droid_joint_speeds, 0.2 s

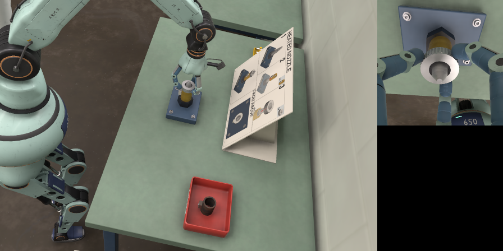R joints 3 26 99 1 48 135, 492 -20 113, 0 1 -100, -75 -66 -1, 45, tips 0 -31 146, 29 7 146, -21 22 146. Torso joints 282. Base. Camera 140 -859 1018, 27 57 -78, 96 -24 15

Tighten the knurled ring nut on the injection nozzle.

[0.00, -0.16, -0.06, 0.00, 0.23, -0.05, 0.35, 0.000, -0.127, 0.000, 0.112, 0.097, 0.000, -0.143, 0.047, 0.001, 0.000, 0.000, 0.000, 0.00]
